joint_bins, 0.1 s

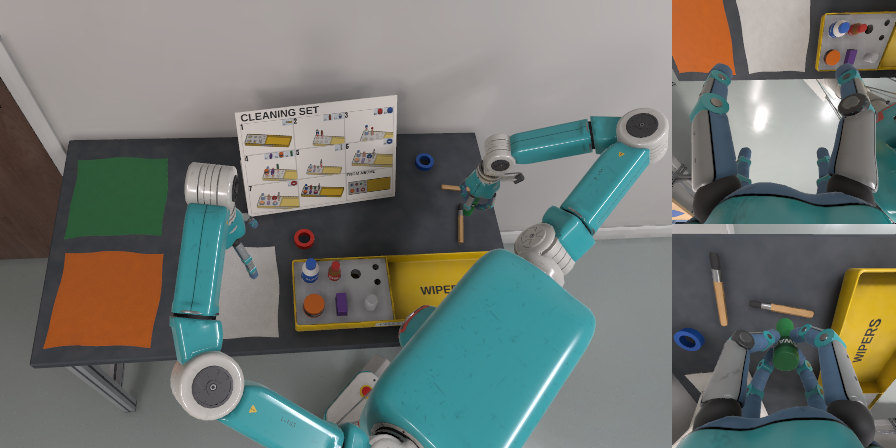R joints 44 118 -64 138 95 -59 -55, 249 -444 928, 0 1 -100, -2 100 1, 19, tips 0 -15 123, 18 0 123, 0 17 123, -15 0 123. L joints 111 48 -70 72 -69 110 -37, 491 174 1222, 0 0 -100, 0 -100 0, 126, tips 0 73 123, 73 0 123, 0 -73 123, -73 0 123. Torso joints 442. Base. Camera 87 436 2167, 27 -41 -87, -75 -66 8

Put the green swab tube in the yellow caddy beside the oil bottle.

132 113 134 129 124 116 144 10 128 128 128 128 128 128 128 128 128 128 128 128 128 128 128 128 128 128 128 255 128 128 128 128 128 128 128 128 128 128 128 128 128 128 128 128
